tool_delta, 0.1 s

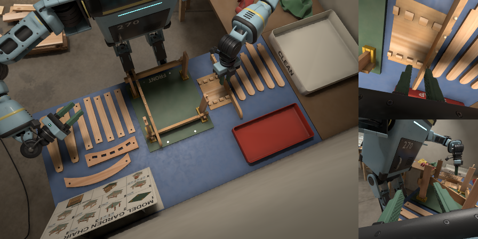R -385 902 305, 65 5 76, 71 -38 -59, 60. L 242 998 484, 10 97 -24, 88 2 48, 25. Base. Camera 1112, 3 96 28, 100 -3 0

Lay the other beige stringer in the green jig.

R500500500 L502527515500499512500 B500500500
